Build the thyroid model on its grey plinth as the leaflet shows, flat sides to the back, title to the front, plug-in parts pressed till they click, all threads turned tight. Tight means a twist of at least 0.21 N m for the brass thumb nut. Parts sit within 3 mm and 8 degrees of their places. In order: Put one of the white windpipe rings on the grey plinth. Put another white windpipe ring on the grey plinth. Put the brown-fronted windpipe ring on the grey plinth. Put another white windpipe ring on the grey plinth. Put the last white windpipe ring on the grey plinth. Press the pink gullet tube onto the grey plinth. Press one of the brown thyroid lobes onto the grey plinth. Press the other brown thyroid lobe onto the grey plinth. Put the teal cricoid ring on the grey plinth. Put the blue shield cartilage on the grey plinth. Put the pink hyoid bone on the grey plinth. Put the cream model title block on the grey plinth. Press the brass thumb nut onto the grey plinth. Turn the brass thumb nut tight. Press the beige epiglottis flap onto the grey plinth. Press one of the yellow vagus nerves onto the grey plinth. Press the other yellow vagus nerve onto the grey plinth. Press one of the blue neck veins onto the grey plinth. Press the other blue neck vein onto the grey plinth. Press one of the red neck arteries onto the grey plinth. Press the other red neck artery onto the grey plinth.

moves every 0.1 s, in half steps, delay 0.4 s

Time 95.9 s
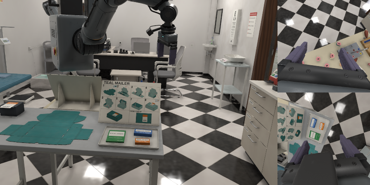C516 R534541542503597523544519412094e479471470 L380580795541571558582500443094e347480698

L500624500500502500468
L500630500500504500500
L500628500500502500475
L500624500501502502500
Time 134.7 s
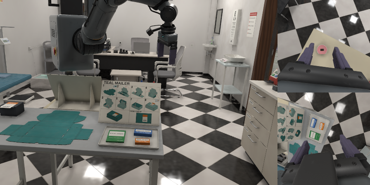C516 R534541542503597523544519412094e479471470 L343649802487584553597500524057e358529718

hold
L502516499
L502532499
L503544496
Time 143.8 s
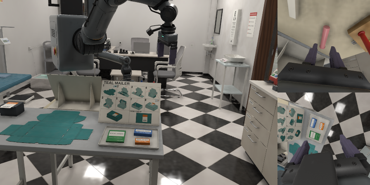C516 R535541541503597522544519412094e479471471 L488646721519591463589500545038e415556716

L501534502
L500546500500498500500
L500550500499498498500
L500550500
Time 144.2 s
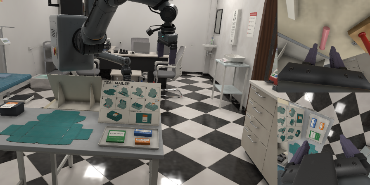C516 R534541542503597523544519412094e479471470 L488647721519591463589500545038e415556716

L500546500
L500536500
L501524502500500500462
L501512502
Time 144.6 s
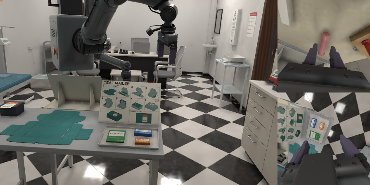C516 R534541542503597523544519412094e479471470 L488656721520591462589500546038e419560713

hold
hold
hold
hold
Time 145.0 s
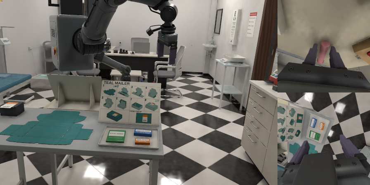C516 R534541541503597523544519412094e479471471 L488664721520590462589500546038e425563709

L498498501
L497482504504502498500
L497464508505506493500
L496448518512518480500
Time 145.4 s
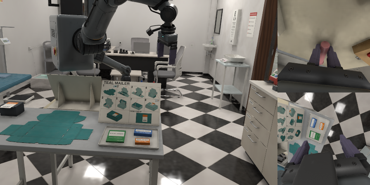C516 R534541542503597523544519412094e479471470 L488665722520590462589500546023e425563709

L496440522519528470500
L490440525525534465500
L487444527530536462500
L483452529535538462500
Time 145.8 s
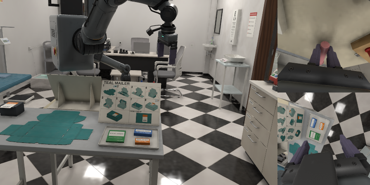C516 R534541541503597523544519412094e479471470 L488661722521591464590497544022e419562712

L480460532535538462500
L477466534537536463500
L473472536541534466500
L472476534543534469500
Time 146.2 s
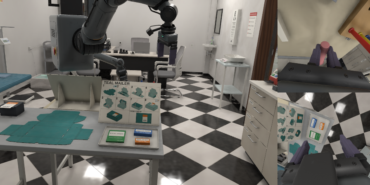C516 R534541542503597523544519412094e479471470 L486648728536590475593467517022e398555719

L472480534544534471500
L471480535546532470500
L469482536548530471500
L467484537550528475500
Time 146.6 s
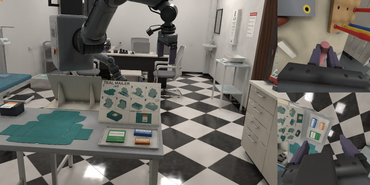C516 R534541542503597523544519412094e479471470 L481640736555583488580444478022e380547721

L467482537553528476500
L465482538553526476500
L463484541554522477500
L461486542554520479500
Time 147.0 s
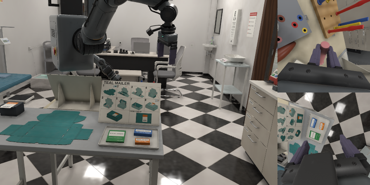C516 R534541542503597523544519412094e479471470 L474635743570572500557444440022e370539721

L461486542552518483500
L461494538544512485500
L467504532534508487500
L480516519521506494500
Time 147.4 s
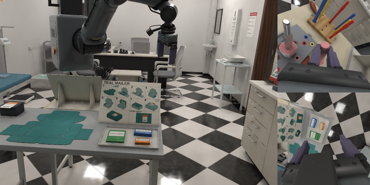C516 R534541541503597523544519412094e479471470 L466632752582556510534467412022e365536720

L495522507510502497500
L499516503504500498500
hold
hold
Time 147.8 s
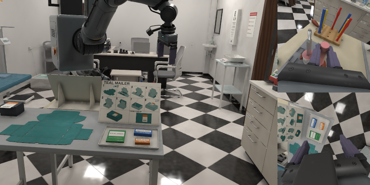C516 R534541542503597523544519412094e479471470 L458630760589541518521496402022e364539719

hold
hold
hold
L502502499
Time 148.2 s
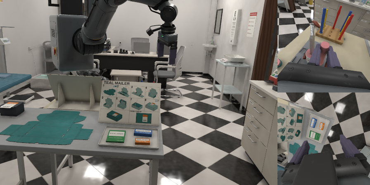C516 R534541541503597523544519412094e479471470 L457634761590539518520500402022e365543718

L504506498501500502500
L502514499
L500518500
L500512500
hold
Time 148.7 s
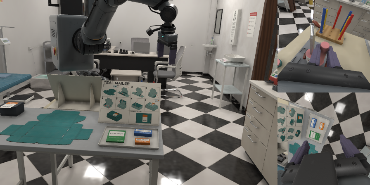C516 R534541542503597523544519412094e479471470 L457634761590539518520500402022e365543718

hold
hold
hold
L501510502
